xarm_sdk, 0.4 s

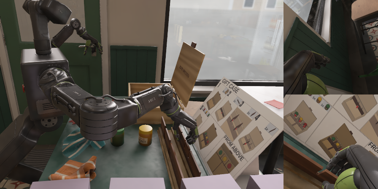R 469 -427 865, -1 0 -100, 93 -38 -1, 22, tips 15 30 124, 21 67 125, 4 67 125, -12 68 122, -27 70 109. L 355 498 1030, 0 0 -100, -100 0 0, 96, tips 15 12 123, 21 -106 124, 4 -106 125, -13 -107 122, -28 -104 102. Base. Camera -16 -988 1347, 43 82 -38, 89 -45 4
right.set_servo_cartesian([468.9, -426.6, 865.3, -179.7, 0.0, 67.7])
right.set_gripper_position(196)
right.move_thumb(14.9, 30.0, 123.6)
right.move_index(20.9, 67.5, 124.6)
right.move_middle(4.1, 66.7, 124.8)
right.move_ring(-12.4, 67.8, 121.7)
right.move_little(-27.4, 70.2, 109.2)
left.set_servo_cartesian([355.1, 498.5, 1029.6, 180.0, -0.1, -90.0])
left.set_gripper_position(850)
left.move_thumb(15.1, 12.0, 123.1)
left.move_index(21.1, -105.6, 124.2)
left.move_middle(4.0, -106.2, 125.3)
left.move_ring(-12.5, -106.9, 121.5)
left.move_little(-28.1, -104.4, 102.2)
base.move(0.0, 0.0, 0.0)

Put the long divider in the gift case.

right.set_servo_cartesian([468.7, -426.3, 864.3, -179.7, 0.0, 67.7])
right.set_gripper_position(133)
right.move_thumb(14.5, 32.6, 124.6)
right.move_index(20.9, 62.5, 125.4)
right.move_middle(4.1, 61.1, 125.6)
right.move_ring(-12.4, 62.8, 121.7)
right.move_little(-27.4, 65.2, 109.2)
left.set_servo_cartesian([355.0, 498.6, 1029.6, 179.9, -0.1, -90.0])
base.move(-0.2, -0.2, 0.0)
